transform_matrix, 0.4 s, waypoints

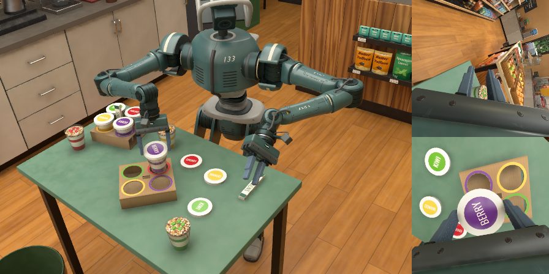R 486 -86 173, 19 12 -98, 56 -83 1, 86. L 588 306 238, 91 -1 -42, 31 -66 69, 24. Base. Camera 1454 598 1048, -73 -36 -58, -40 91 -6
right matrix: 0.807 0.559 0.188 0.486 0.547 -0.829 0.118 -0.086 0.222 0.007 -0.975 0.173; gripper: 0.086
left matrix: 0.279 0.308 0.910 0.588 0.751 -0.660 -0.007 0.306 0.598 0.686 -0.415 0.238; gripper: 0.024
base: 0.000 0.000 0.000

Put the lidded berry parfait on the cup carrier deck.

right matrix: 0.782 0.557 0.279 0.525 0.529 -0.830 0.176 -0.059 0.330 0.010 -0.944 0.152; gripper: 0.083
left matrix: 0.279 0.307 0.910 0.588 0.752 -0.660 -0.008 0.307 0.598 0.686 -0.415 0.238
